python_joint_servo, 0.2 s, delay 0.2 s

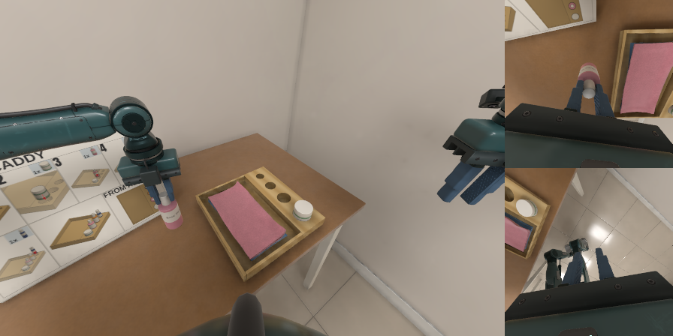R joints 131 81 -102 121 -69 110 -126, 322 -352 284, 0 1 -100, -18 -98 -1, 26. L joints 103 49 -100 108 98 -88 76, 439 210 168, 0 1 -100, 32 -95 -1, 21. Torso joints 343. Base. Camera 116 -2 504, 79 -2 -61, -2 -100 0
right.servo_j([2.285, 1.405, -1.784, 2.111, -1.201, 1.921, -2.203])
right.gripper.move(0.026)
left.servo_j([1.805, 0.861, -1.744, 1.879, 1.717, -1.537, 1.333])
left.gripper.move(0.021)
torso.move(0.343)
base.move(0.000, 0.000, 0.000)

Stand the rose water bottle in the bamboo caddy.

right.servo_j([2.285, 1.406, -1.784, 2.112, -1.201, 1.920, -2.204])
left.servo_j([1.800, 0.836, -1.739, 1.858, 1.716, -1.534, 1.336])
left.gripper.move(0.013)
